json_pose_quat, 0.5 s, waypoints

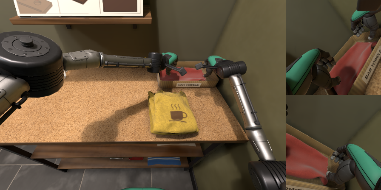R 677 -335 880, 41 -10 -90, 88 -19 43, 36, tips 15 21 124, 21 72 125, 4 72 125, -12 72 122, -28 74 109. L 678 -151 890, 37 -23 -90, -75 49 -44, 36, tips 15 -21 124, 21 -72 125, 4 -72 125, -13 -73 122, -27 -74 109. Base. Head 0 38. Camera 158 0 1257, 68 0 -74, 0 -100 0
{"right": {"position": [0.677, -0.335, 0.880], "rotation": [0.172, 0.761, 0.612, 0.134], "gripper": 0.036, "thumb": [0.015, 0.021, 0.124], "index": [0.021, 0.072, 0.125], "middle": [0.004, 0.072, 0.125], "ring": [-0.012, 0.072, 0.122], "little": [-0.028, 0.074, 0.109]}, "left": {"position": [0.678, -0.151, 0.890], "rotation": [0.109, -0.466, 0.855, -0.197], "gripper": 0.036, "thumb": [0.015, -0.021, 0.124], "index": [0.021, -0.072, 0.125], "middle": [0.004, -0.072, 0.125], "ring": [-0.013, -0.073, 0.122], "little": [-0.027, -0.074, 0.109]}, "base": [0.000, 0.000, 0.000], "head": [0.000, 0.661]}

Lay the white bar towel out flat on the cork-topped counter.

{"right": {"position": [0.659, -0.321, 0.945], "rotation": [0.217, 0.749, 0.603, 0.168], "thumb": [0.015, 0.021, 0.125], "ring": [-0.013, 0.073, 0.122]}, "left": {"position": [0.659, -0.137, 0.951], "rotation": [0.140, -0.460, 0.841, -0.248], "ring": [-0.013, -0.072, 0.122], "little": [-0.027, -0.075, 0.109]}}
